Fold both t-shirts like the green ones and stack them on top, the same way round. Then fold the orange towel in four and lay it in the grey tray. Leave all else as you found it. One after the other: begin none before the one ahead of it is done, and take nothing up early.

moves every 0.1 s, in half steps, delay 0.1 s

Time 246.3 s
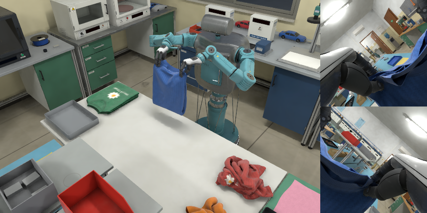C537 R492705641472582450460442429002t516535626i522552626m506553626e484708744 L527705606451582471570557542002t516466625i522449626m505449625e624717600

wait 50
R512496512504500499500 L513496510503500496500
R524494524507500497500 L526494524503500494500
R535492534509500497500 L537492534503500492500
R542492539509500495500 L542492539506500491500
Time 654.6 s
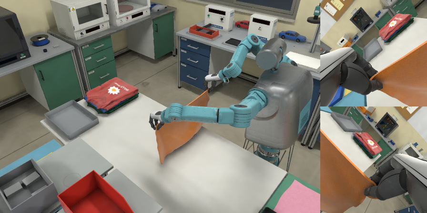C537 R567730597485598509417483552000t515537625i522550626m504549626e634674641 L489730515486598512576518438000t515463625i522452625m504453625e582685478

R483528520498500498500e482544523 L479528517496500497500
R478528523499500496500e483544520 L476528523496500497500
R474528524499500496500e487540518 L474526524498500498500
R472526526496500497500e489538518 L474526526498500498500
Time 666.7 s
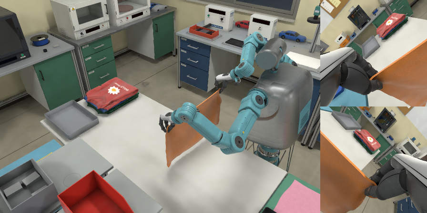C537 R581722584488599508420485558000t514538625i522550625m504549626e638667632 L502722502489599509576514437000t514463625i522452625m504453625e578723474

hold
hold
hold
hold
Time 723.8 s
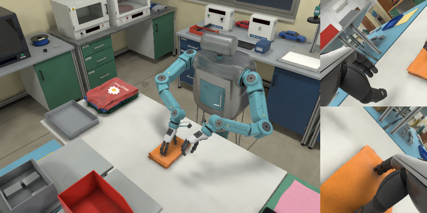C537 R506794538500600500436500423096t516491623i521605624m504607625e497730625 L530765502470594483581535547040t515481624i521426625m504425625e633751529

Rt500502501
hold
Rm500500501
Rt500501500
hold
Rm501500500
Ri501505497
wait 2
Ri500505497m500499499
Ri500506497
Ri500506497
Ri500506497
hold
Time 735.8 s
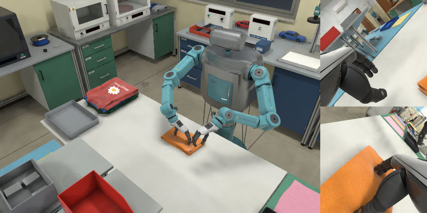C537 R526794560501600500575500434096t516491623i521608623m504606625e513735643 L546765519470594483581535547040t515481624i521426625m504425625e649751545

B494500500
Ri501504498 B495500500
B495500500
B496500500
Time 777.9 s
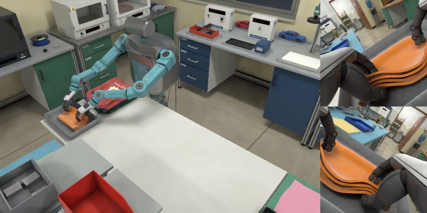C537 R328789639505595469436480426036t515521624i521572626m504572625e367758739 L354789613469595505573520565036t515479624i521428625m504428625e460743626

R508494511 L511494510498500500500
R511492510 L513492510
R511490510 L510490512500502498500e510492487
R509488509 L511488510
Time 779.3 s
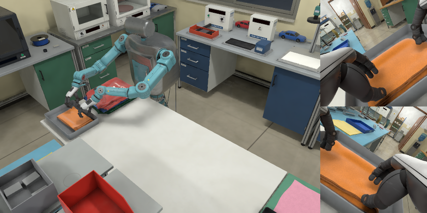C537 R332784644506595470435481426036t515521624i521572625m504572625e366760744 L358784617470595506573519565036t515479624i521428625m504428625e464742622

R501462506t500483500i500517500m500517500 L506460503t500517500i500483500m500483500
R503454509t500484500i500516500m500515500 L508454503t500516500i500485500m500485500
R504448511e483478505 L510448504m500490500
R504444511502498500500 L512446504500500498500
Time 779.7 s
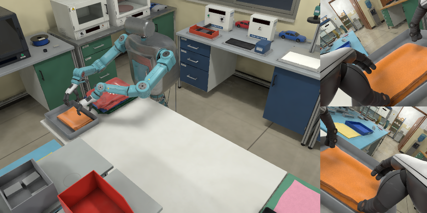C537 R332777645506595470435481426070t515505624i521590625m504590625e364758744 L360777618470595506573519565070t515495625i521410625m504411625e465739620

R504444513506496501500 L515444505499502494500
R506440515510496504500 L515440505496504489500e498458488
R505438519511494506500 L519440505494506487500e498454488
R507438521513494506500 L521438505494506487500e500456490
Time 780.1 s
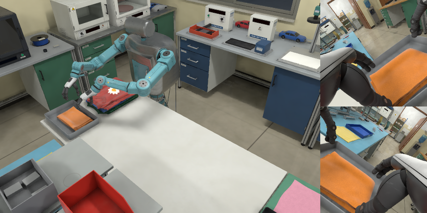C537 R333765648505596474437483424080t515499624i521594625m504594625e360752744 L363765618474596505575517564080t515501624i521406625m504406625e466732617

R506440525513494506500 L525440506494506487500e502458490
R506442527513494506500 L527442506494506487500
R506446527511494506500 L530446505494506487500
R508448528511494506500 L530446505496506487500
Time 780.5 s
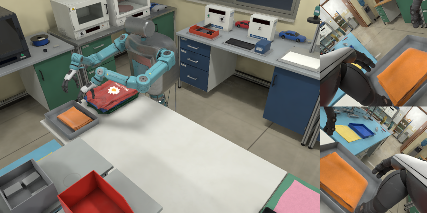C537 R334752653501598483441487420080t515499624i521595625m504594625e357744744 L368752619483599501579513560080t515501624i521406625m504406625e466724615

R507452530512494504500 L530452505496504489500
R505456529512496504500 L530456505496504489500
R504464525510496504500 L526462504495504491500
R505470521508496503500 L522468503497504491500
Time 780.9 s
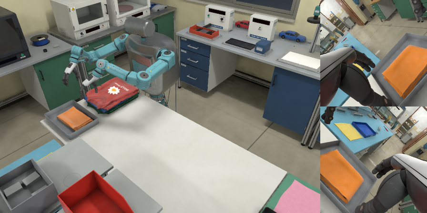C537 R335742660498600491445491417080t515499624i521595625m504594625e354738744 L375742620491600498582509557080t515501624i521406625m504406625e467717614

R502480514 L514480502
R501492506
hold
L500500500
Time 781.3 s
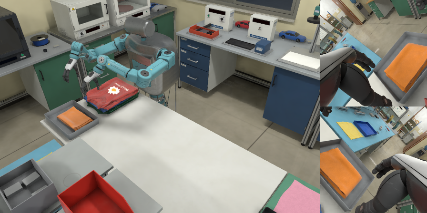C537 R336737663497600494447493416080t515499624i521595625m504594625e353735744 L378737621495600497583506555080t515501624i521406625m504406625e467714613

hold
B496500500
B488500500
B477500500
B467499501
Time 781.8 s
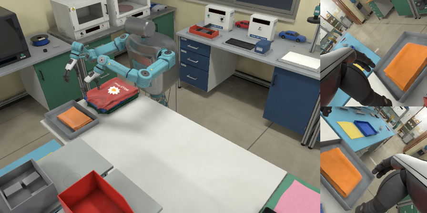C537 R337738664497600494447493416080t515499624i521595625m504594625e355735745 L380737622495600497583506555080t515501624i521406625m504406625e469714615

B458499501
B450499501
B444500501
B439499501
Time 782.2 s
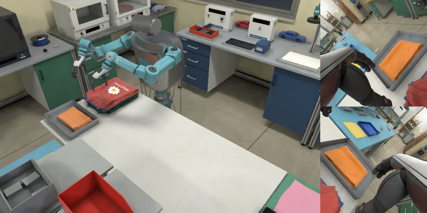C537 R350738677497600494447493416080t515499624i521595625m504594625e367735758 L392737635495600497583506555080t515501624i521406625m504406625e482714627

B436499501
B434499501
B434499501
B435499501
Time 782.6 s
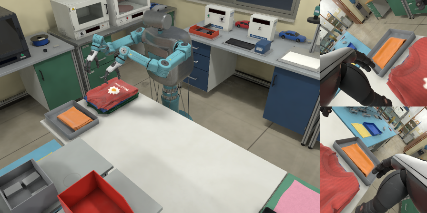C537 R370737696497600494447493415080t515499624i521595625m504594625e386735777 L412737655495600497583506556080t515501624i521406625m504406625e502714647

B437500500
B442500500
B448499501
B456499501
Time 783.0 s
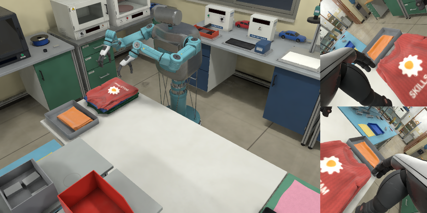C537 R390737716497600494447493415080t515499624i521595625m504594625e406735797 L432737674495600497583506556080t515501624i521406625m504406625e521714667

B464499501
L498502498 B473500500
B482500500
hold
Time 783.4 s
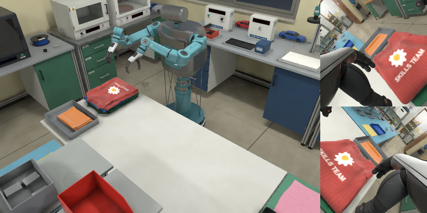C537 R401737728496600494447493415080t515499624i521595625m504594625e417735809 L444737686495600497583506556080t515501624i521406625m504406625e533714679

hold
hold
hold
hold
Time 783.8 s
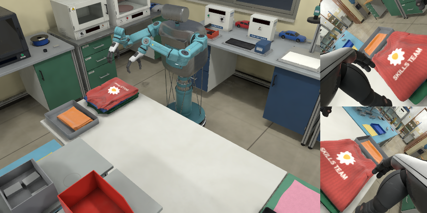C537 R402738729497600494447493415080t515499624i521595625m504594625e419735810 L445737687495600497583506556080t515501624i521406625m504406625e534714680

hold
hold
hold
hold
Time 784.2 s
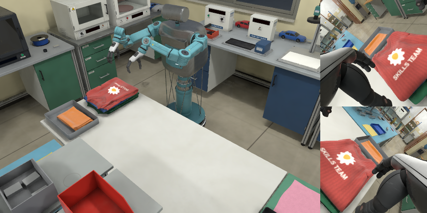C537 R402737729497600494447493415080t515499624i521595625m504594625e419735810 L445737687495600497583506556080t515501624i521406625m504406625e534714680

hold
hold
hold
hold
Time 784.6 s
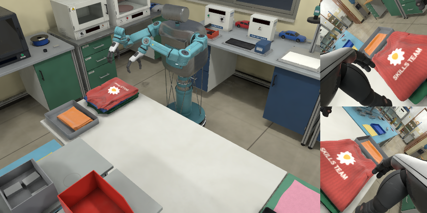C537 R402737729497600494447493415080t515499624i521595625m504594625e419735810 L445737687495600497583506556080t515501624i521406625m504406625e534714680

hold
hold
hold
hold
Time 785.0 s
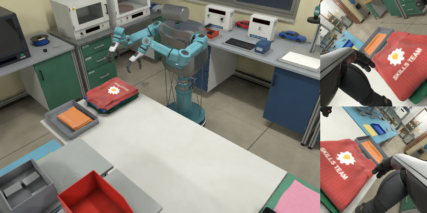C537 R402737729497600494447493415080t515499624i521595625m504594625e419735810 L445737687495600497583506556080t515501624i521406625m504406625e534714680

done
